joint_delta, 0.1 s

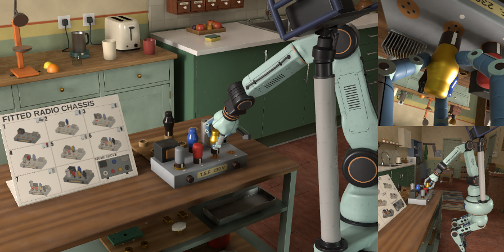R joints -34 3 120 -57 32 -4, 443 193 124, 56 -5 -83, 13 99 3, 35, tips 0 -23 146, 24 15 145, -22 13 145. Torso joints 153. Base. Camera -838 1166 854, 77 -51 -39, -55 -83 0

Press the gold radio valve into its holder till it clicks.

R499503501492501504485t500529484i465479475m534477476 B500500500
